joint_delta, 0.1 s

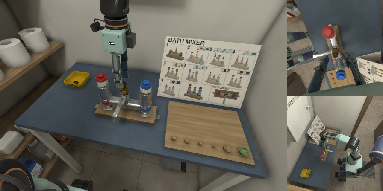R joints -38 19 -56 109 18 62 66, 446 -65 209, -1 1 -100, 100 -1 -1, 53. Torso joints 320. Base. Camera 62 -217 528, 69 12 -71, 19 -98 2

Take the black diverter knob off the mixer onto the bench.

R504516504519517470486500 B500500500
